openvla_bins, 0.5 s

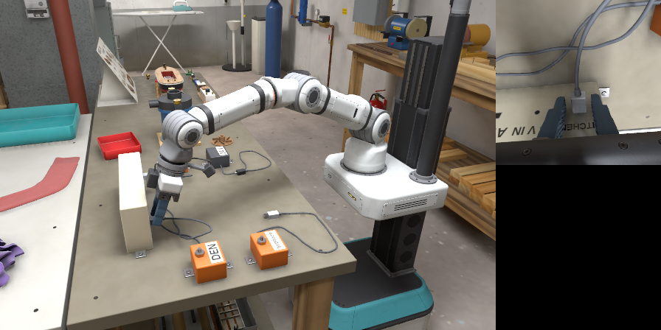R -216 121 930, -33 89 32, 30 42 -86, 32. Base. Camera 1414, 0 -89 -45

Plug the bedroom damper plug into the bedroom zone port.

162 99 127 128 128 128 74 128 128 128
